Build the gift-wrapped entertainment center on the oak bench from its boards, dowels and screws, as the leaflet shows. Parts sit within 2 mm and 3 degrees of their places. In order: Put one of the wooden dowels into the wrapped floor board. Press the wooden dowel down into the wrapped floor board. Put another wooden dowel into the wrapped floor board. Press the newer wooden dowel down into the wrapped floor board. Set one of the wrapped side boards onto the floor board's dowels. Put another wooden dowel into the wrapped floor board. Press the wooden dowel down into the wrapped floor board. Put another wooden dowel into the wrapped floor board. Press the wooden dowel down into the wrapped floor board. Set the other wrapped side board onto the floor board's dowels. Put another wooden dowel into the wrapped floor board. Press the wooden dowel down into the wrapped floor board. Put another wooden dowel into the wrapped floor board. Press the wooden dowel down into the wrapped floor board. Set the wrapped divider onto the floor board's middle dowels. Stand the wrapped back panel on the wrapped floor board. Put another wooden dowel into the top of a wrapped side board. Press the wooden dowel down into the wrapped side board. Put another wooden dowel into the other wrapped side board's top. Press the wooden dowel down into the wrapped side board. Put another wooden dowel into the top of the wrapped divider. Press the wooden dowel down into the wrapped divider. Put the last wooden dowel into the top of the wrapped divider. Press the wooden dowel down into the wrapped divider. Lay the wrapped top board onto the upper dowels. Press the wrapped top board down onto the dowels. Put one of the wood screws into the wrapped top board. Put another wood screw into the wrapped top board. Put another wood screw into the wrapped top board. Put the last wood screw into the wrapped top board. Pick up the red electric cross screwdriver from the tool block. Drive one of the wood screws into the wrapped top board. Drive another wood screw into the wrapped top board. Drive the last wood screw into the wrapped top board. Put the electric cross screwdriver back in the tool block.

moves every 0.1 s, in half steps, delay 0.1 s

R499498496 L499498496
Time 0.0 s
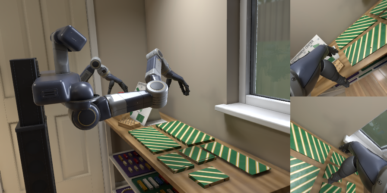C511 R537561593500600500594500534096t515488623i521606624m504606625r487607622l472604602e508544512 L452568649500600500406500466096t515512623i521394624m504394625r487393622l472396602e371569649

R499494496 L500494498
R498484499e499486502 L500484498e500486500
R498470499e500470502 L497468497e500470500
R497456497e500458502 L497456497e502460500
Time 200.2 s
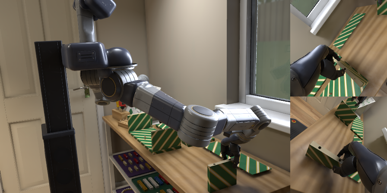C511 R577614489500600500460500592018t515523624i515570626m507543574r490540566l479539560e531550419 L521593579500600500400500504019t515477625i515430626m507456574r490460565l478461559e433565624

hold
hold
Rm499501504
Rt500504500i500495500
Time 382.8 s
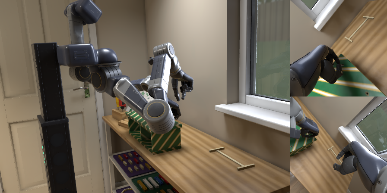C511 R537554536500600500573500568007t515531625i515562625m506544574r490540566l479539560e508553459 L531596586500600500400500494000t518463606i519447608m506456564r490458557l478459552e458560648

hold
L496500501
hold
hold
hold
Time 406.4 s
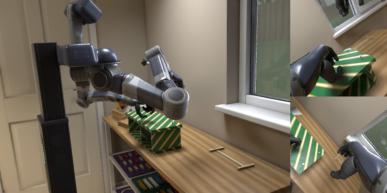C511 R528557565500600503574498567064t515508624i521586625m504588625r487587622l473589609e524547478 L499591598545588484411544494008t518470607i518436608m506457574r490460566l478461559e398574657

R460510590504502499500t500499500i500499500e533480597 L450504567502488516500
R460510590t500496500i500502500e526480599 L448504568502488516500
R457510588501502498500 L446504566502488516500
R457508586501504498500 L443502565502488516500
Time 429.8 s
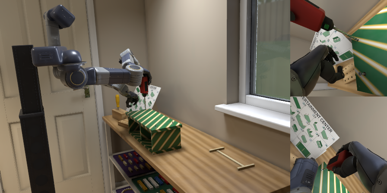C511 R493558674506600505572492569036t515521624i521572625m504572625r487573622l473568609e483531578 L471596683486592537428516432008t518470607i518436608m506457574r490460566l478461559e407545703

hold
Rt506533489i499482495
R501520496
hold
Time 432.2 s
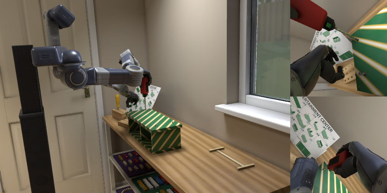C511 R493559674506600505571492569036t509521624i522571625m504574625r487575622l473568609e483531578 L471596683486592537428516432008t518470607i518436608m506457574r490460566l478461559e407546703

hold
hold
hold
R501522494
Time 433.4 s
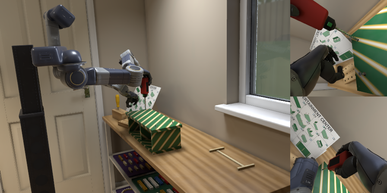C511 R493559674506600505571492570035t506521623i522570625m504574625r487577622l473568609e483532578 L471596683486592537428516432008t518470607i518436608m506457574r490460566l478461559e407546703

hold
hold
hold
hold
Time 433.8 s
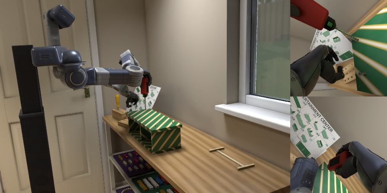C511 R493559674506600505571492570035t505521623i522569625m505574625r487577622l473568609e483532578 L471596683486592537428516432008t518470607i518436608m506457574r490460566l478461559e407545703

R501524494
R501526494
Rr501495499
hold
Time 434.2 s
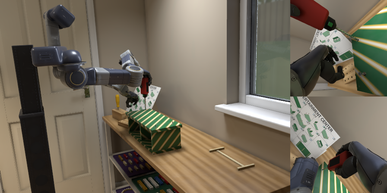C511 R493559674506600505571492570035t505521623i522569625m505574625r487577622l473568609e483532578 L471596683486592537428516432008t518470607i518436608m506457574r490460566l478461559e407545703

hold
hold
R501526496
hold
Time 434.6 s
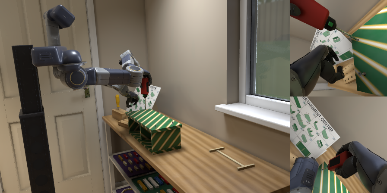C511 R493560674506600505571492570035t504522623i522569625m505574625r488578622l473568609e483532578 L471596683486592537428516432008t518470607i518436608m506457574r490460566l478461559e407546703

hold
hold
hold
R501526494
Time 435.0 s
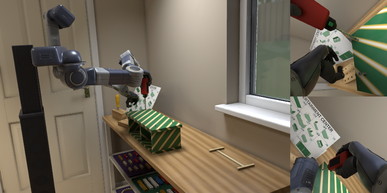C511 R493560674506600505571492570035t504522623i522569625m505574625r488578622l473568609e483532578 L471596683486592537428516432008t518470607i518436608m506457574r490460566l478461559e407546703

hold
hold
Rt514534490r500495499
R503526495
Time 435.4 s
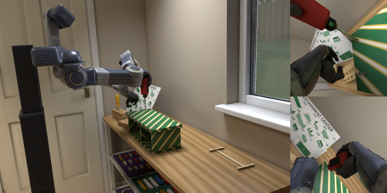C511 R493560674506600505571492570035t503522623i522569625m505574625r488578622l473568609e483532577 L471596683486592537428516432008t518470607i518436608m506457574r490460566l478461559e407545703

hold
R501526494
hold
Rt515533491i499485496r500495499
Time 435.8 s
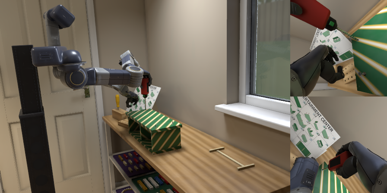C511 R493560674506600506571492570034t501522622i522568624m505575625r487579622l473568609e483533577 L471596683486592537428516432008t518470607i518436608m506457574r490460566l478461559e407545703

hold
hold
Rt516532491r500496499
hold
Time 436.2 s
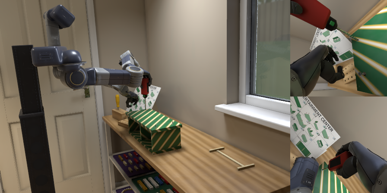C511 R493560674506600506571492570034t500522622i522568624m505575625r487579622l473568609e483533577 L471596683486592537428516432008t518470607i518436608m506457574r490460566l478461559e407546703

Rt516531493i498487497m499488498
R501526496e501504496
R501528496
R503528493t517529493i499488497r500496500
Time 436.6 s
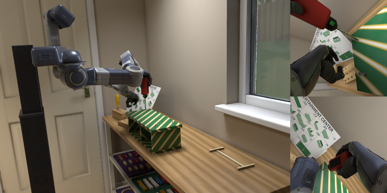C511 R493560674507600506571491570034t498522622i522567624m505575626r487580621l473568609e483532577 L471596683486592537428516432008t518470607i518436608m506457574r490460566l478461559e407545703

Rt518527494i499490497m499489497r500497500
Rt519525496i499492498
Ri499491498
Rt518530493i499488497m499488497r501496500
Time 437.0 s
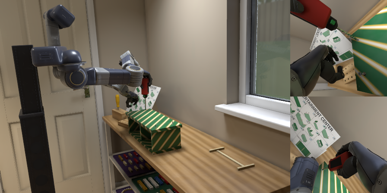C511 R493561674507600505571491570034t498522622i522567624m505575625r487580621l473568609e483532577 L471596683486592537428516432008t518470607i518436608m506457574r490460566l478461559e407545703

Rt519532492m499487497
hold
Rt520531493
hold
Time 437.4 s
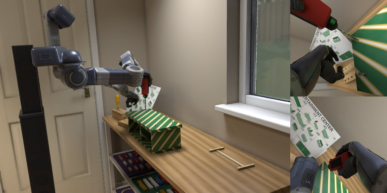C511 R493561674507600505571491570033t496522621i522566624m506575625r488580622l473568609e483532577 L471596683486592537428516432008t518470607i518436608m506457574r490460566l478461559e407545703

Rt520529494
hold
R499528496t520528495i498490498m498488498
hold
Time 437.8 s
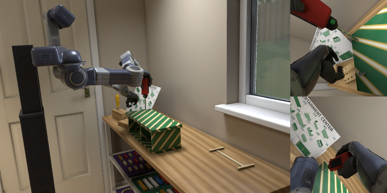C511 R493561674507600505571491570033t497522621i522566624m506575625r487580622l473568609e483532577 L471596683486592537428516432008t518470607i518436608m506457574r490460566l478461559e407545703

hold
R501528494t520526496i499491498m498488498r500496499
Rt520524497i499492498m498489498
Rt521523497i499493498r500497500
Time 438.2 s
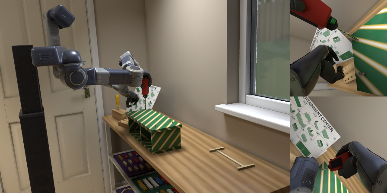C511 R493561674507600505571491570033t494522621i521565625m506576626r487580622l473568609e483532577 L471596683486592537428516432008t518470607i518436608m506457574r490460566l478461559e407545703

Rt521521498i499494498
Rm499489498
Rt520524497i499493498r501497500
Rt521528495i499491497m499487497r501496499
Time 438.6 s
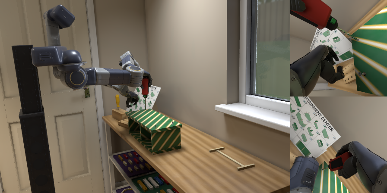C511 R493561674507600505571491570034t495522621i521565624m506576626r487579622l473568609e483532577 L471596683486592537428516432008t518470607i518436608m506457574r490460566l478461559e407545703

Rt521529494i499490497
Rt521530494
Rt521532493i499489497m498486497r500496500
R501516496
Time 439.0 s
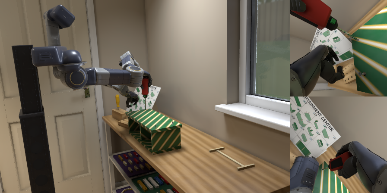C511 R493561674507600505571491570034t496522621i522565624m506576626r487579621l473568609e483532577 L471596683486592537428516432008t518470607i518436608m506457574r490460566l478461559e407545703

R501502496
R499492496t520531493
R499484496t517530493m499487497r501496499
R497472497t512528493m499488497
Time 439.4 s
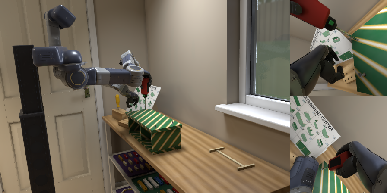C511 R493560674505600504572493569036t504521623i522569625m505575626r486577622l473568609e483532577 L472596683486592537428516432008t518470607i518436608m506457574r490460566l478461559e407546703

R497462497t505527493m500489497
R480454486500498502500t501527493i499486496m500490497r501499500 L482502492495494495500
R456446469499496504500t499526493m501491497 L456508490487486489500
R433452462499494502500t500525493i499487496e507476488 L438520482482484486500
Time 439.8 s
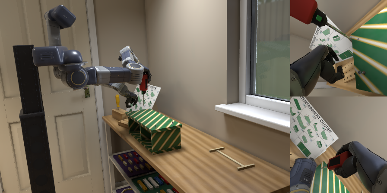C511 R490552672504600504572494570036t505521623i522569625m504575626r487577622l473568609e483529578 L469597682487593534431516429008t518470607i518436608m506457574r490460566l478461559e405546704

R418466468500492500500t501524494i499488497 L433532471481486488500
R419494472500492498500t503524494m500490497 L441542461482488494500e462538495
R430518473501492496500t503526493i499488497m500489497 L454550451484492500500e481536488
R454532480t503527493 L472538459488496503500
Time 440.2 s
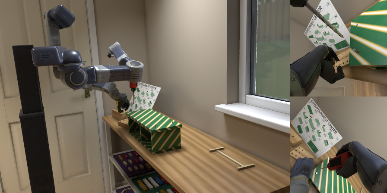C511 R474548666505600504568494573035t500521623i522568625m505575626r487579622l473568609e484526576 L456605675491598519440510421008t518470607i518436608m506457574r490460566l478461559e394555704

R481530488500498500500t504526494 L489516480
R497518495t505525494r501496499 L497502495
Rt506524495i499490497 L498500499
R498498499m500490497
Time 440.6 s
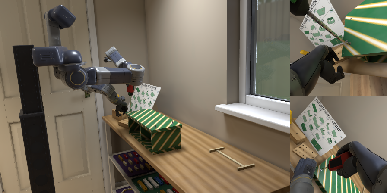C511 R470554664505600505566493574035t498521622i522567625m506575626r488580622l473568609e484530575 L454608671490598515440506420008t518470607i518436608m506457574r490460566l478461559e393559703

Rt507523495i499491497r501497500
hold
R493498497499500494500i499491498
R485502499495500487500t506525494i499490497
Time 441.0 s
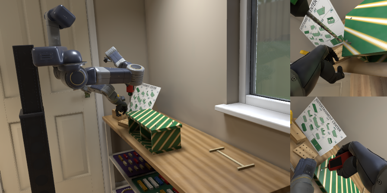C511 R470554664505600505566493574035t499521622i522567625m506575626r488580622l473568609e484530576 L453608672490598515440506420008t518470607i518436608m506457574r490460566l478461559e393559703

R486502501495500487500t505528493i499488497m499489497r500496499
R492500500
hold
Rt506527494i499489497
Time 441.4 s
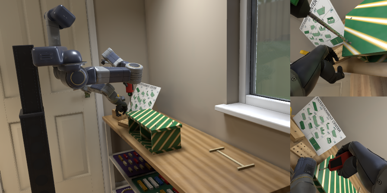C511 R468555665512599502566490575034t497522622i522566625m506575626r488580622l473568609e483528578 L453608672490598515440506420008t518470607i518436608m506457574r490460566l478461559e393559703

Rt507525494i499490497m500489497
Rt508524495i499491497r500496500
Rt508523496
R496500501i499492498m500490498
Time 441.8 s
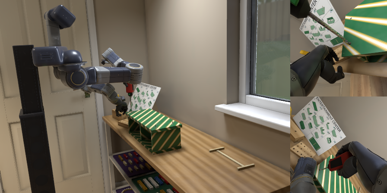C511 R468555665512599502566491575034t497521622i522566625m506575626r488580622l473568609e483528578 L454608672490598515440506420008t518470607i518436608m506457574r490460566l478461559e393559703

R497502503
R499500502
hold
Rt507522495m499490497
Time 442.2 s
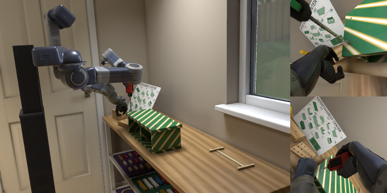C511 R468555666512599502566491575035t498521622i522567625m506575627r488580622l473568609e482529579 L454608672490598515440506420008t518470607i518436608m506457574r490460566l478461559e393559703

Rt507521496
Rt507520496i499492497m499491497
R497496497t506521496
Rt506522495i500491497
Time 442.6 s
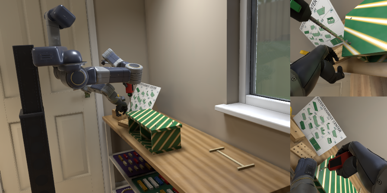C511 R468555666512599502566491575036t500521623i522568625m506575626r488579622l473568609e482529579 L454608672490598515440506420008t518470607i518436608m506457574r490460566l478461559e393559703

Rt504527493i499488497m500489497
Rt504531491i499486496m500488496r501496499
hold
hold
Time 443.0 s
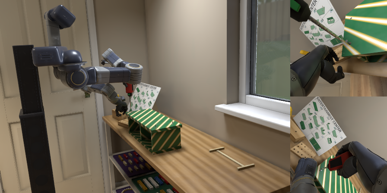C511 R468555666512599502566491575034t497522622i522567624m506575626r488580622l473568609e482529579 L454608672490598515440506420008t518470607i518436608m506457574r490460566l478461559e393559703

Rt507528493i499489497m500488497
hold
Rt508526494i499491497m499489497r500496500
Rt508524495i499491498m499490497
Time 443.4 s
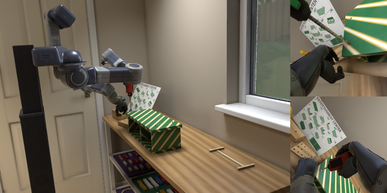C511 R468555666512599502566491575033t496522621i522566624m507575626r488580622l473568609e482529579 L454608672490598515440506420008t518470607i518436608m506457574r490460566l478461559e393559703

Rt508523496i499492498
Rt508522496
Rt508522496i499492498
Rt508522496m499491498
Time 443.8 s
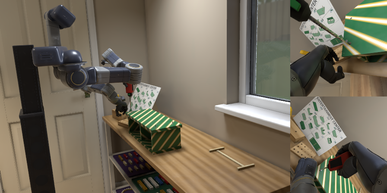C511 R468555666512599502566491575034t498521622i522567625m506575626r488580622l473568609e482529579 L454608672490598515440506420008t518470607i518436608m506457574r490460566l478461559e393559703

hold
Rt507521496i499492498
hold
hold
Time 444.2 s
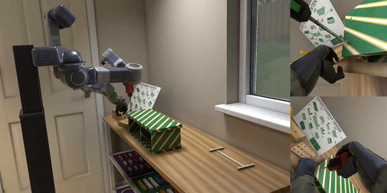C511 R468555666512599502566491575035t500521623i522567625m506575627r488579622l473568609e482529579 L454608672490598515440506420008t518470607i518436608m506457574r490460566l478461559e393559703

hold
R502496491
R503494487
hold
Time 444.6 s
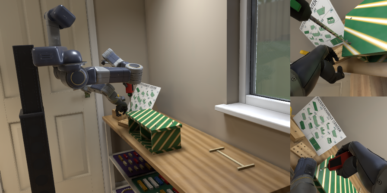C511 R468555665512599502566491575035t500521623i522567625m506575627r488579622l473568609e483529579 L453608672490598515440506420008t518470607i518436608m506457574r490460566l478461559e393559703

R499496494
hold
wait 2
R500498498
R500500498
